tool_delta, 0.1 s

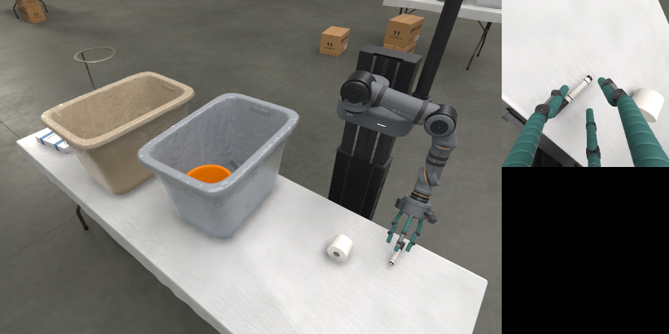R 561 1076 785, -32 84 -44, -48 -54 -69, 71. Base. Camera 1898, -1 64 77, 100 2 0

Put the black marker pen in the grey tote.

R503494506501502499500 B500500500
